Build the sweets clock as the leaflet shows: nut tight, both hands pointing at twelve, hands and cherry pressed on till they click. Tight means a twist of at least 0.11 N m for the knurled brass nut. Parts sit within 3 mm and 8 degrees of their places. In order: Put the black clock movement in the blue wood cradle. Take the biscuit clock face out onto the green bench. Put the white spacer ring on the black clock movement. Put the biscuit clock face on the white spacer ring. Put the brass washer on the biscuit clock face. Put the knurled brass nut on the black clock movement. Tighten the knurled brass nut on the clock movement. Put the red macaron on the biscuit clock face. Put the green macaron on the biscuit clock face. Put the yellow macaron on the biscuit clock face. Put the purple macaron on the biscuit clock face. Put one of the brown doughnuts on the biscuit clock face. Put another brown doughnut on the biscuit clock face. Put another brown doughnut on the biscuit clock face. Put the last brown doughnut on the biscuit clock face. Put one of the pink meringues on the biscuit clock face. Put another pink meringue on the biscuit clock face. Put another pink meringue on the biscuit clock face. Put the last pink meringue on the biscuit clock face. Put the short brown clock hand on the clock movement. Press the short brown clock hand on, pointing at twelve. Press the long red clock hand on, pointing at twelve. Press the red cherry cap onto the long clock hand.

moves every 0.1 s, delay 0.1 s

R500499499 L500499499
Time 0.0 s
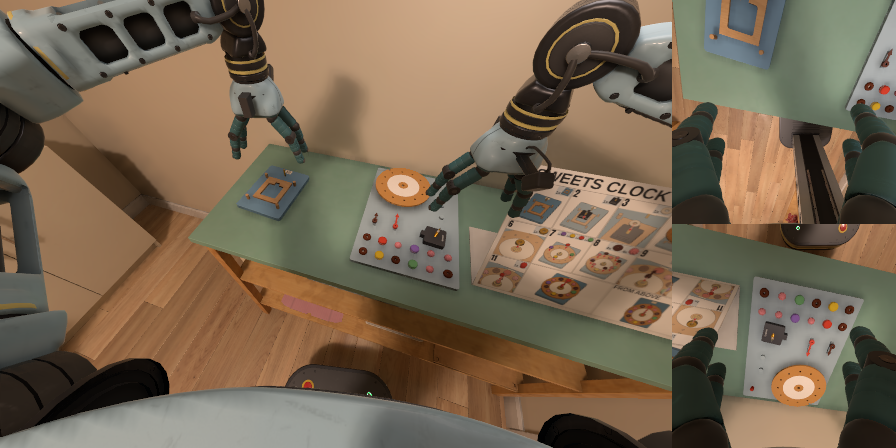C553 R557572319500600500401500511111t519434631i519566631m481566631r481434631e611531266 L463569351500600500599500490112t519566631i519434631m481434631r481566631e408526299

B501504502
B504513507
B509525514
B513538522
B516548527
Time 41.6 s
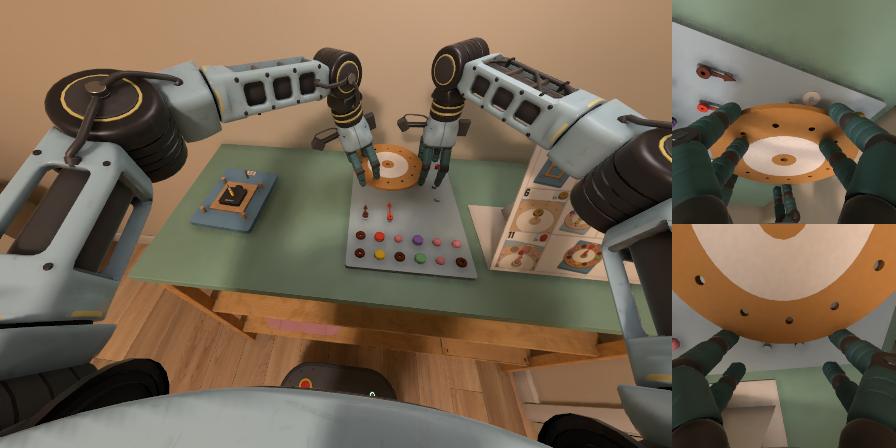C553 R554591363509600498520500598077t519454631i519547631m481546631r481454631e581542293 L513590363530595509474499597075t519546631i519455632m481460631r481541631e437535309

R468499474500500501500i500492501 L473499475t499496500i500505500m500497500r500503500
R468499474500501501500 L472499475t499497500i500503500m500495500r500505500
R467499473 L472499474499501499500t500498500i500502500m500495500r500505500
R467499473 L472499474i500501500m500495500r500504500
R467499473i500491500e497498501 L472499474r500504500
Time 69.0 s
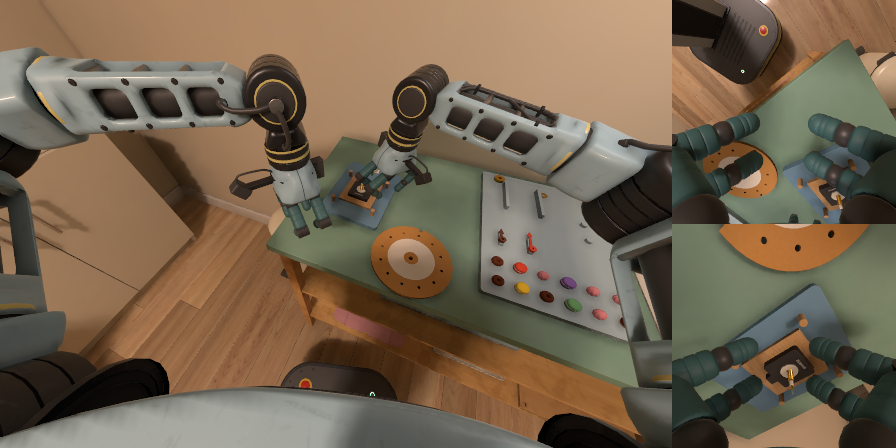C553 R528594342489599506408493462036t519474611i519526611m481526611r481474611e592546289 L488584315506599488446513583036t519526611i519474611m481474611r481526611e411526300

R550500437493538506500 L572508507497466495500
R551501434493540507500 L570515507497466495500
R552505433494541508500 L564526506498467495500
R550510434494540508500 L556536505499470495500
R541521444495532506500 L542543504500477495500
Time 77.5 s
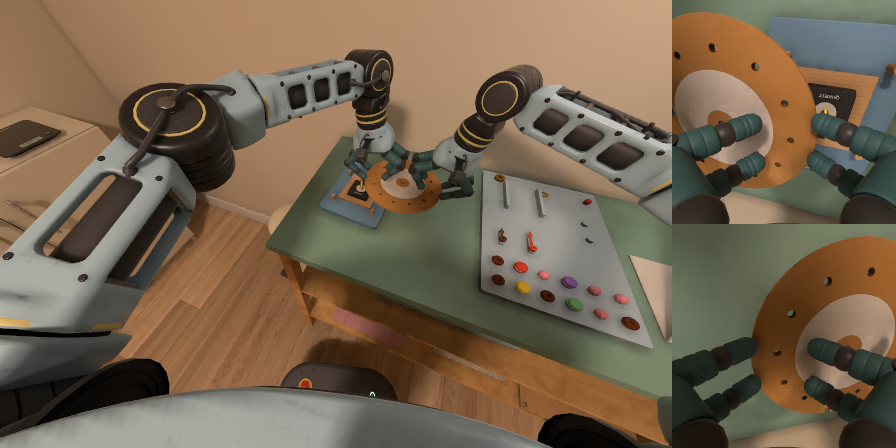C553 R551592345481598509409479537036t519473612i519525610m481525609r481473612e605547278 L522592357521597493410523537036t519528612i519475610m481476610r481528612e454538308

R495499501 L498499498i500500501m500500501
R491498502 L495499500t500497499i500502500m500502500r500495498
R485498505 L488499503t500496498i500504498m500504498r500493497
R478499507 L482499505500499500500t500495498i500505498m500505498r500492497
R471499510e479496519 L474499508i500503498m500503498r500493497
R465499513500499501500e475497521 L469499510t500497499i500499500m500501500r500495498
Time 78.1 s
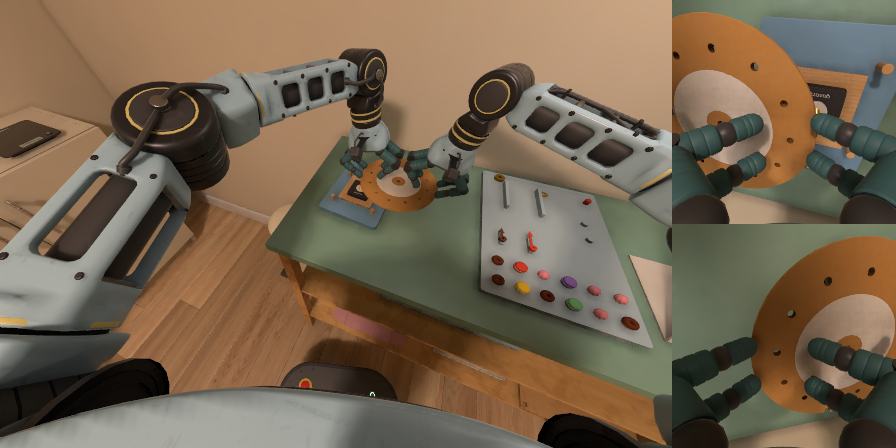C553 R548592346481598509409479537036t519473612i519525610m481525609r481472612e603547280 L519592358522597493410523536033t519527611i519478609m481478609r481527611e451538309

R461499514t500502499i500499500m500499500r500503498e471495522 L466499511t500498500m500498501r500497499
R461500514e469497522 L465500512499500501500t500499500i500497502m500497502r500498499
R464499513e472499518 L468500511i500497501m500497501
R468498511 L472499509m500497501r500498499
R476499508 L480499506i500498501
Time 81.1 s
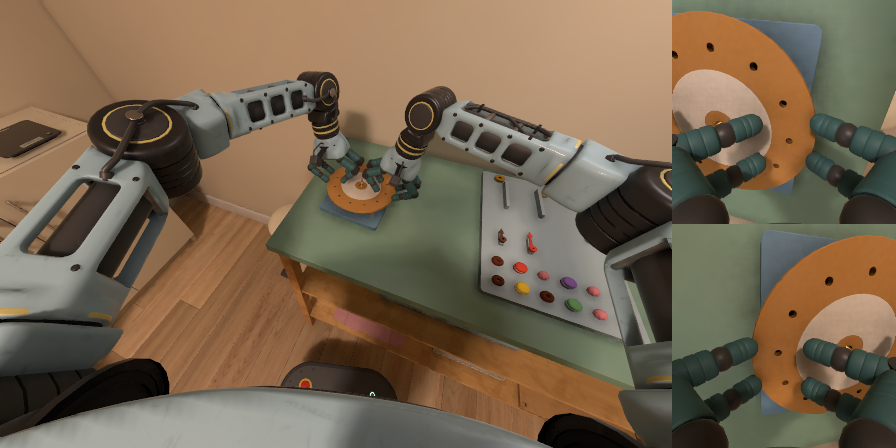C553 R528603354481598508409479537032t519473611i519522609m481522608r481473611e588551291 L499604366520598491409522536034t519527611i519476609m481477608r481526611e440543311

Rt500502499i500502501 Lr500498499
Rt500501499m500502501r500502499 Lt500499499i500499501
R497499499
Ri500501500 Lr500499499
hold
Ri500501500r500501499 L502499497
R499499498 L500499498
R502499497r500502499 L497499499
R504499496 L495499500
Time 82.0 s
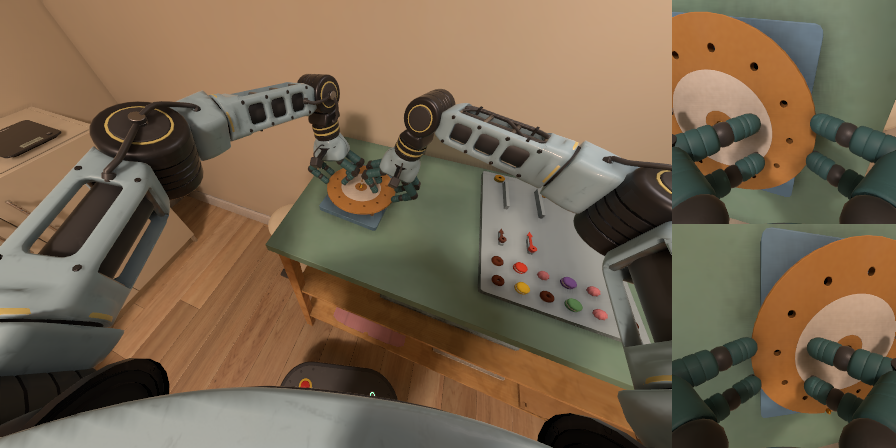C553 R528604354481598508409479537036t519473611i519525610m481525610r481473611e588551291 L499604366520598491409522536036t519527611i519475610m481476609r481527611e440543311

R507499496499500500500 L493499501
R507497496i500502501m500502501r500499500 L492497501t500500501i500498501m500497502r500501501
R506495497r500499500 L493494501
R504490497500500500500 L495489500
R502485498 L497485500
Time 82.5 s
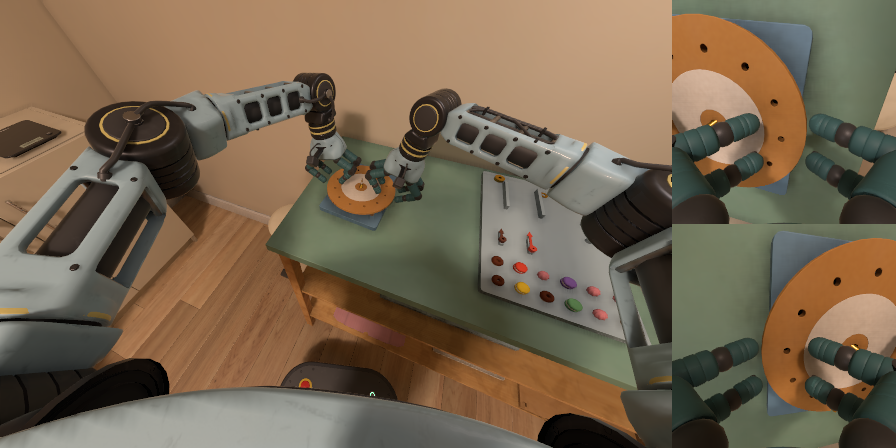C553 R530603353481598507409479537036t519474610i519526611m481526610r481474611e590551290 L497603367520597491409522536036t519526611i519474611m481474610r481527611e438543311

R501480498e499488500 L498480499
R500478499e498487500 L499479499
R500483499e498490500 L499483498
Re498497501 Le504495500
hold
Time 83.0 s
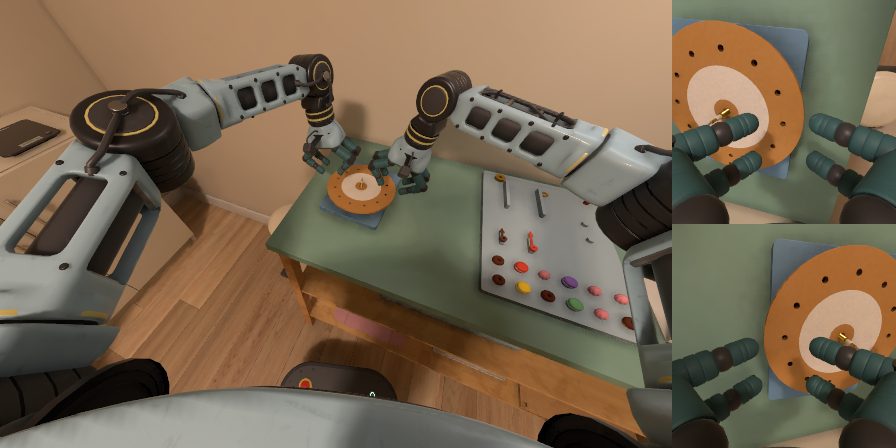C553 R531595353481598507409479537036t519474610i519527611m481526610r481474611e590546290 L496596367520598491409522536036t519526611i519474611m481474611r481527611e438539310

hold
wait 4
R500499498 L500499498
hold
hold
hold
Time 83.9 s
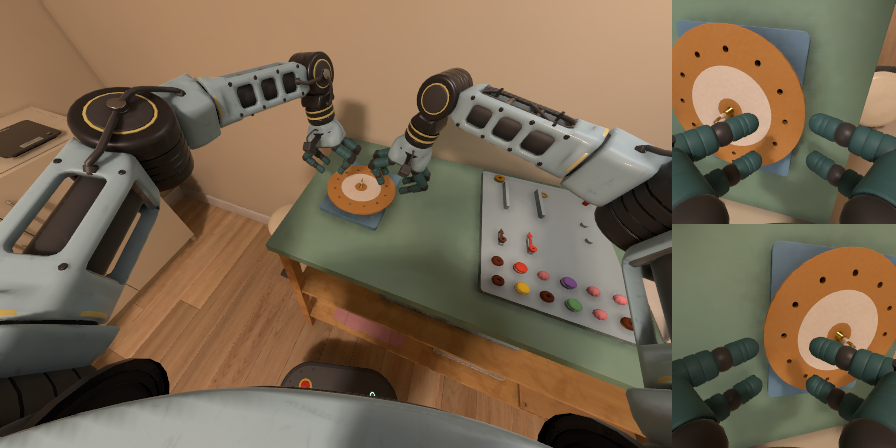C553 R531596353481598507409479537036t519474610i519527611m481526610r481474611e590547290 L496596367520598491409522536036t519526611i519474611m481474611r481527611e438539310

R500496499t500501500i500499500m500499500r500501500 L499490498t500498498i500503498m500503498r500497498
R500493499t500503498i500496498m500496498r500504498 L497480497500501500500
R500489499t500501500i500499500m500499500r500501500 L488470489500503500500t500498498i500504498m500504498r500497498
R500488499t500502499i500497498m500497498r500503498 L475467478500507500500t500496499i500504499m500505499r500496499
Ri500499499m500499499r500501499 L460473465501517502500t500495500i500505500m500505500r500495500
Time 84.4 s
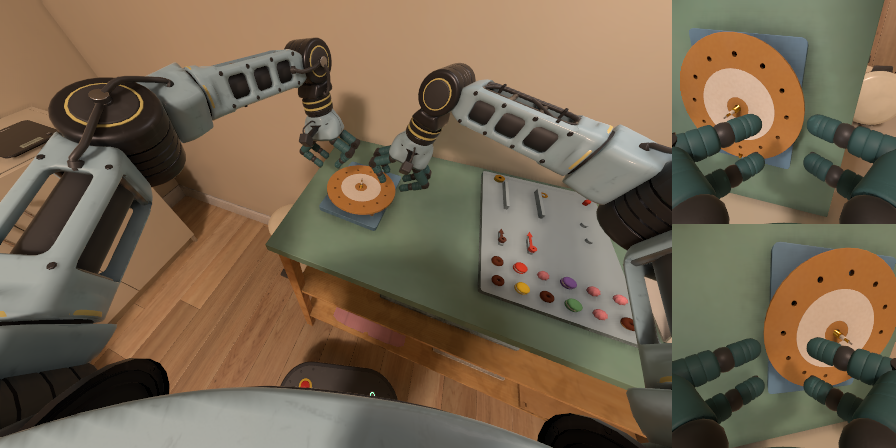C553 R531593353480598507409479537032t519476610i519524610m481524610r481476610e590546290 L493588364520598491410522539030t519523609i519477609m481478609r481524609e433535309

R499494499t500502499i500498499m500497498r500502498 L448483455502528503500t500495500i500505500m500505500r500495500
Rt500501500i500499500m500499500r500501500 L439492447503538505500t500495500i500505500m500505500r500495500
L434496443504545506500t500495500i500505500m500505500r500495500
Rm500501501 L431498440505549506500t500495500i500505500m500505500r500495500
L430499439505550505500t500495500i500505500m500505500r500495500
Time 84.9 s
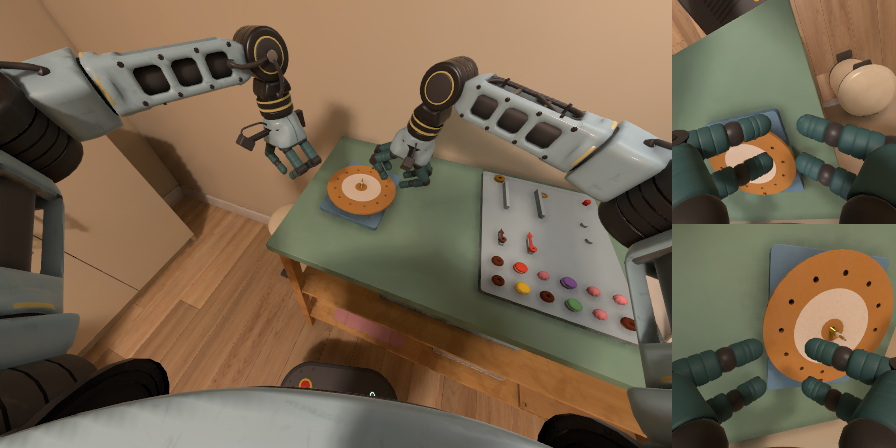C553 R531592353481598507409479537029t519477609i519523609m481523609r481477609e590546290 L469584344509599490440513579014t519515609i519484609m481485609r481516609e406531299

L430500439505550504500t500495500i500505500m500505500r500495500e436509452
L431500440505550504500t500495500i500505500m500505500r500495500
L434500442506548503500t500495500i500505500m500505500r500495500
L439500446505544502500t500495500i500505500m500505500r500495500
L445500451504536501500t500495500i500505500m500505500r500495500
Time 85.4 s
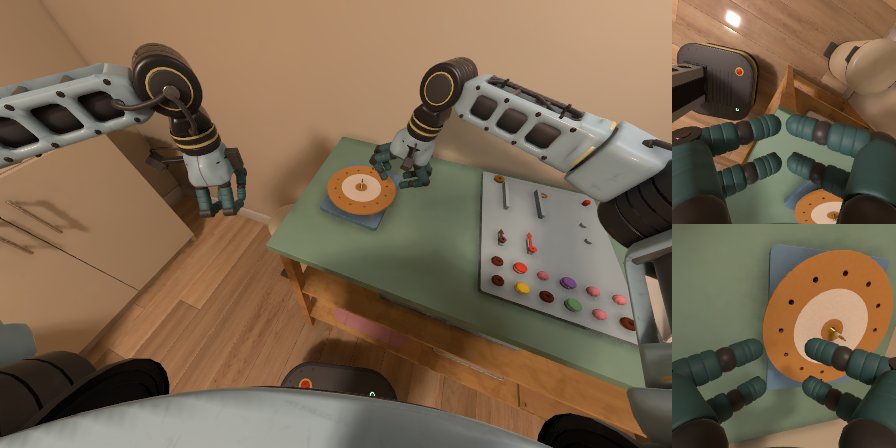C553 R531592353481598507409479537029t519477609i519523609m481523609r481477609e590546290 L441584321501600498503502600000t519507609i519492609m481492609r481509609e380538276

L452500457502526501500t500498500i500502500m500502500r500497500
L463500467501516501500t500497498i500505497m500504497r500495497
L475500477500509501500t500498498i500503498m500503498r500497498
L486500486
R501500499
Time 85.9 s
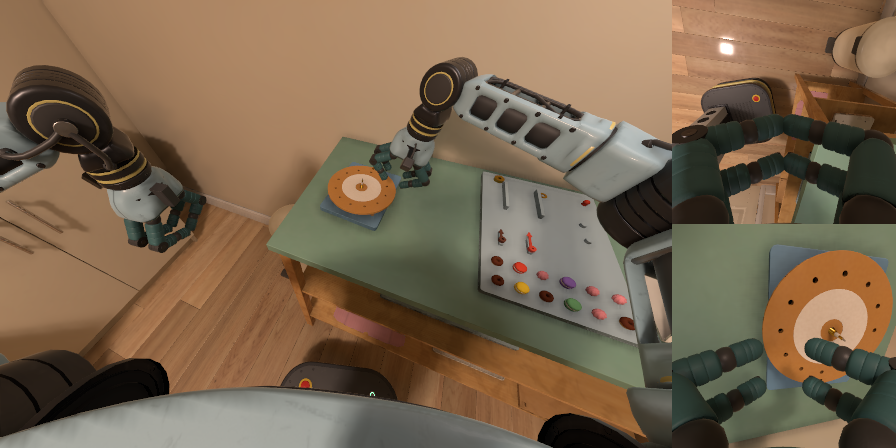C553 R531592353481598507409479537029t519477609i519523609m481523609r481477609e590546290 L427584309501600501527499596000t519505609i519493609m481494609r481506609e373548259

hold
Lt500499499m500502499
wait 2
Lr500499499
Li500502499
R502499499 L502499500t500499499
hold
Li500501498r500498498
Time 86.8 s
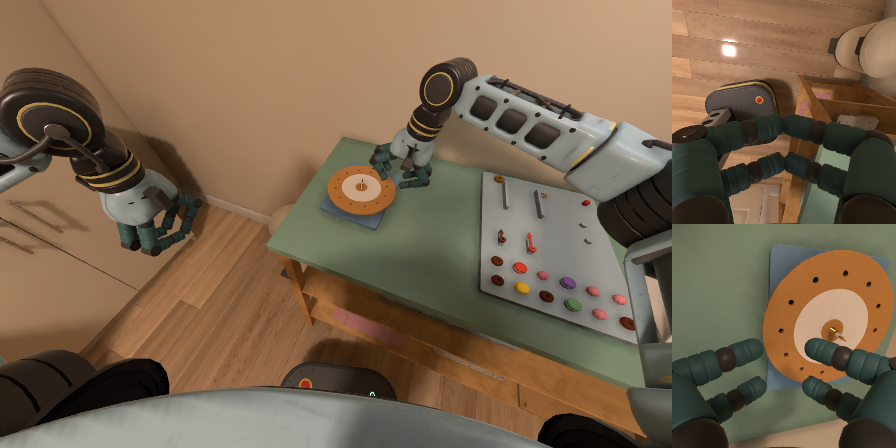C553 R531592353481598507409479537029t519477609i519523609m481523609r481477609e590546290 L426584308500600500528500596000t519506609i519493609m481494609r481507609e372548258

Lm500501499
hold
hold
B499499503
B497496512
B494492524
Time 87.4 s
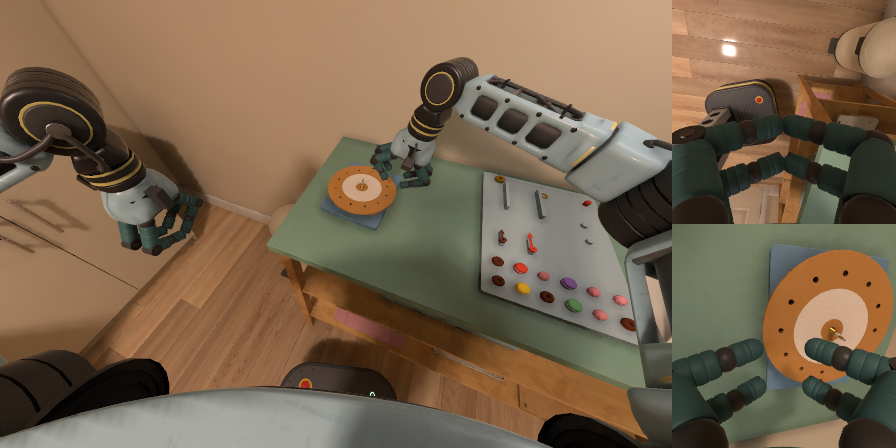C553 R532592353481598507409479537029t519477609i519523609m481523609r481477609e591546290 L427584308500600500528500596000t519506609i519493608m481494609r481507609e372548258

R501499498 B490488536
Li500502499 B487485548
B485481558
B483478565
B481476571
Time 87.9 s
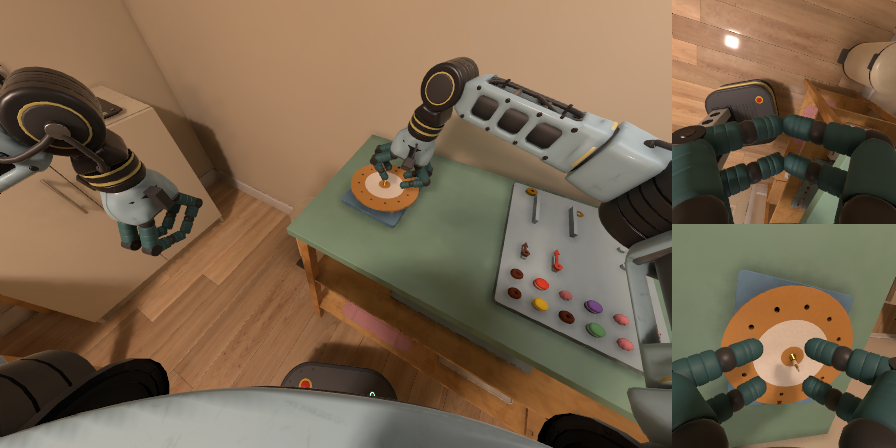C553 R532592353481598507409479537029t519477609i519523609m481523609r481477609e592546289 L427584308500600500528500596000t519506609i519493608m481494609r481507609e373548262

B480475575
B480475577
B481475576
B482476572
B483478567
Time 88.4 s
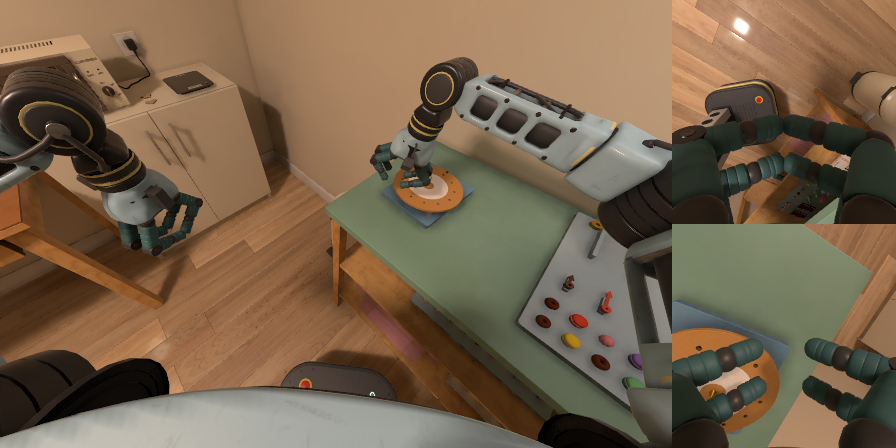C553 R532592353481598507409480537029t519477609i519523609m481523609r481477609e591546289 L427584308500600500528500596000t519506609i519493608m481494609r481507609e372548263

B484480560
B487483550
B490487539
B492491528
B496495515
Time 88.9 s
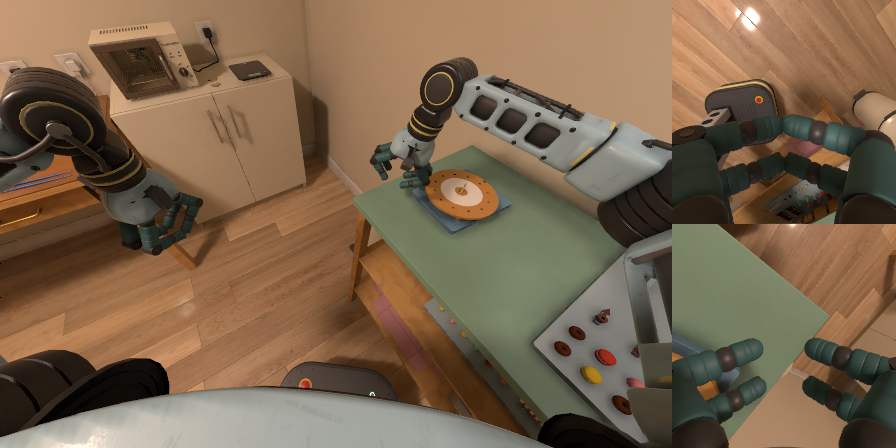C553 R531592353481598507409479537029t519477609i519523609m481523609r481477609e590546290 L426584308500600500528500596000t519506609i519493608m481494609r481507609e372548258

hold
hold
hold
hold
hold
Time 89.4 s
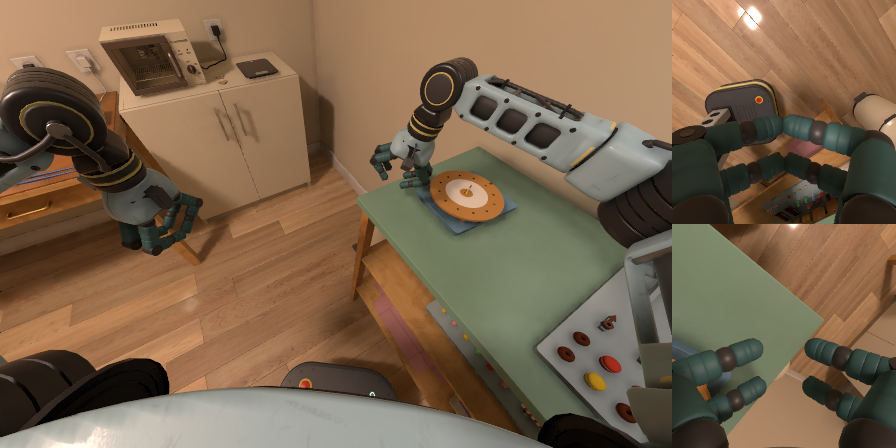C553 R531592353481598507409479537029t519477609i519523609m481523609r481477609e590546290 L426584308500600500528500596000t519506609i519493608m481494609r481507609e372548258

R509499495
R520500490
R539500481500498500500
R555500472500495499500
R568499466500492498500
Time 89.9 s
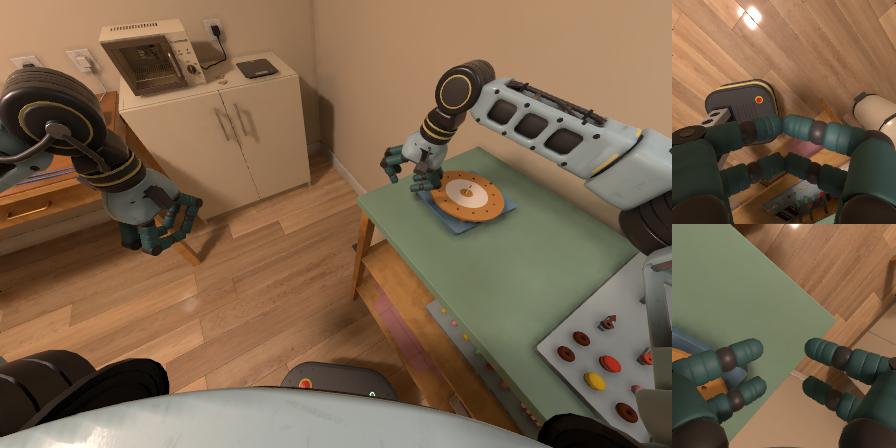C553 R542592348481598508409479535029t519477609i519523609m481523609r481477609e599547284 L427584308500600500528500596000t519506609i519493608m481494609r481507609e372548258

R575499462500489497500e546502454
R578500461500487496500e543501449
R579500460500485496500e538502447
R579500460500484496500e533502444
R578499460500484496500
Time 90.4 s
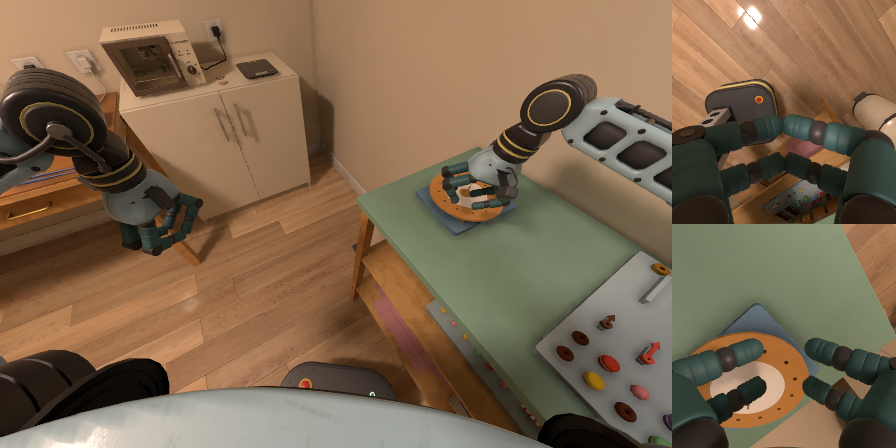C553 R569592335484598506404483520029t519477609i519523609m481523609r481477609e614548268 L426584308500600500528500596000t519506609i519493608m481494609r481507609e372549258

R578500460500484495500
R578499460501485495500
R578499460501485495500
R578499460501485496500
R579500459501484496500
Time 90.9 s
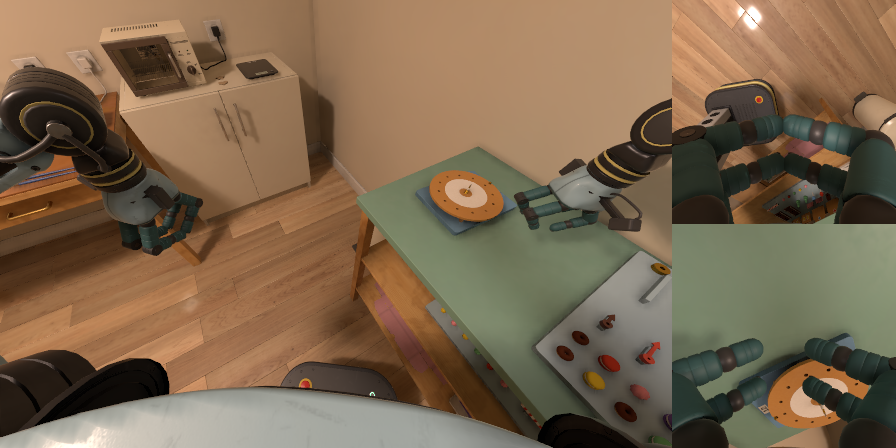C553 R605592318488599506401488496029t519477609i519523609m481523609r481477609e624550240 L426584308500600500528500596000t519506609i519493608m481494609r481507609e372548258

R579500459502484496500
R578499459502484496500
R578499459502485496500
R577499460502485496500
R576500460503485496500
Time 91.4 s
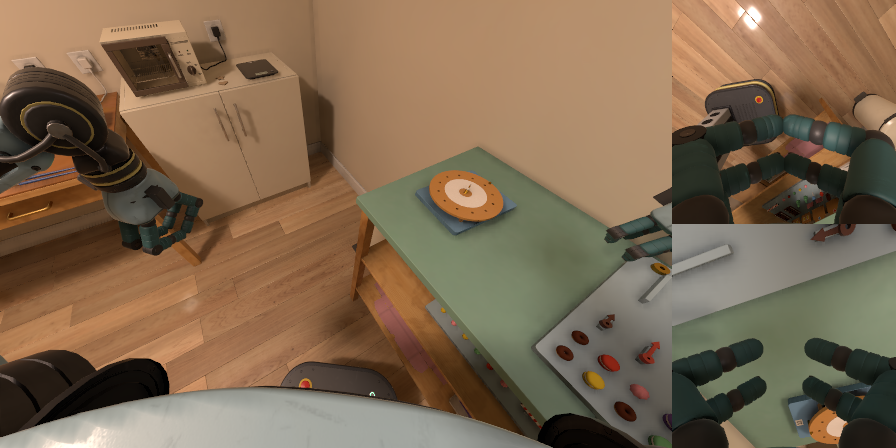C553 R637592302491599507404493474029t519477609i519523609m481523609r481477609e625550225 L426584308500600500528500596000t519506609i519493608m481494609r481507609e372548258

R575500461503485496500e499502486
R573502461503486496500e500502492
R571509462503487497500e501502499
R568517464502489497500e501501504
R555529470502492497500e501501506
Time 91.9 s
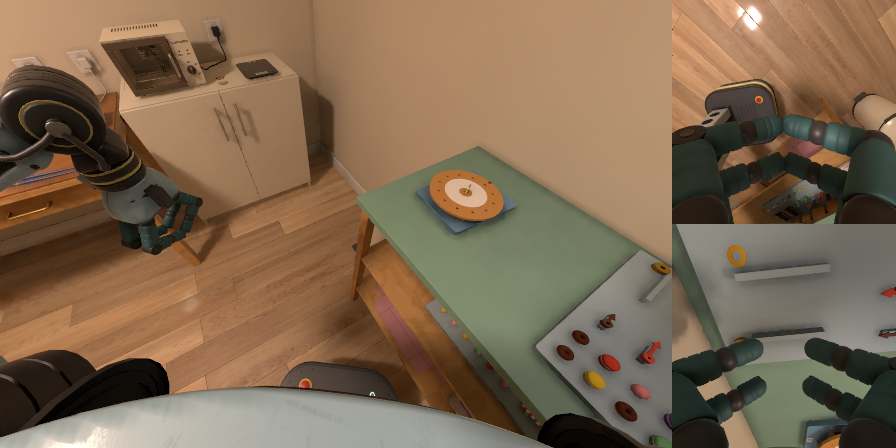C553 R667594287492599510411497455029t519477609i519523609m481523609r481477609e624551222 L426584309500600500528500596000t519506609i519493608m481494609r481507609e372548259

R540536478501495497500e501502507
R524535487 Lr500499499
R512527492500499498500
R504516496
R501507498
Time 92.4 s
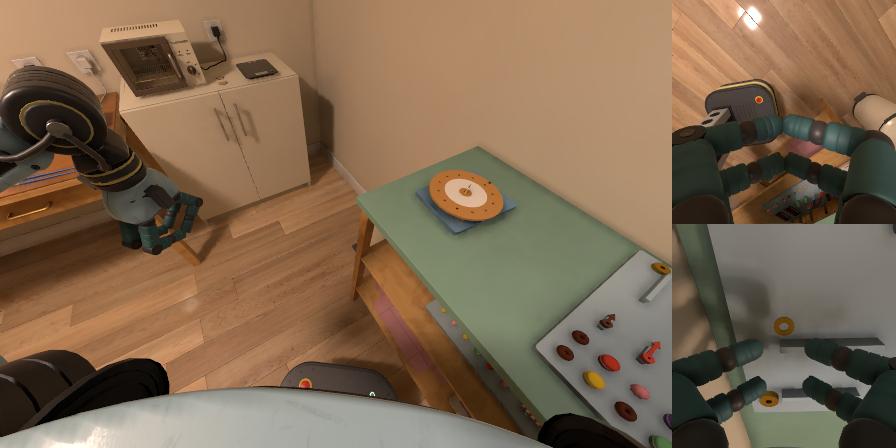C553 R677606281493599510413499451029t519477609i519523609m481523609r481477609e624551224 L426584309500600500528500596000t519506609i519493608m481494609r481507609e372548259

hold
Lr500498499
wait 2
Lm500502499
hold
R498499500
hold
R498499500
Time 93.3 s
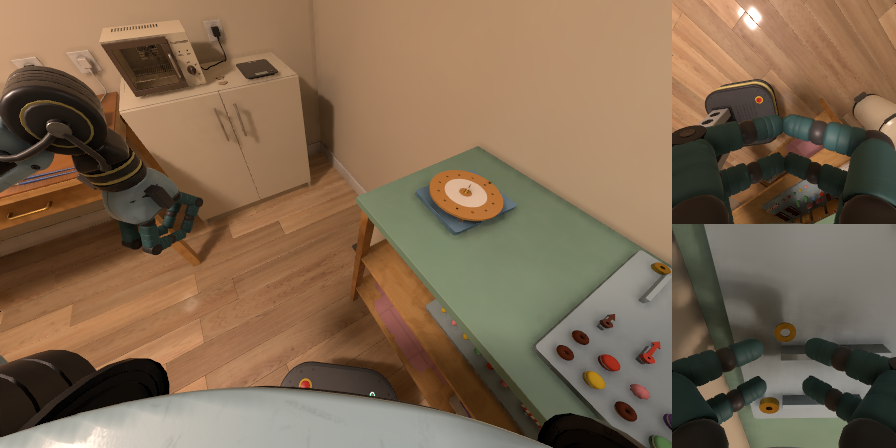C553 R677607281494599510413500451029t519477609i519523609m481523609r481477609e625551224 L426584309500600500528500596000t519506609i519493608m481494609r481507609e372548259

hold
hold
R498504500
R497509501
R497512501
R498512500500500499500
